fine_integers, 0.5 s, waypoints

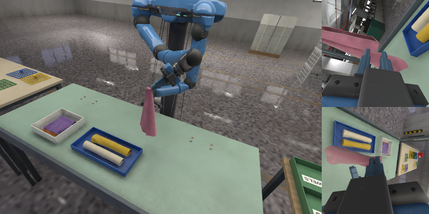R 592 159 468, 45 -62 -64, 26 -60 76, 2. L 522 77 223, 94 32 -9, -1 -24 -97, 26. Base. Camera 1186 443 824, -76 -30 -58, -42 90 8
59249,15912,46781,22371,5518,4019,193,52229,7684,22331,-15544,8719,-10915,2552,0,0,0

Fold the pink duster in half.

59250,15904,46787,22367,5528,4045,31,51774,8761,22336,-17326,7199,-13968,2552,1,7,2
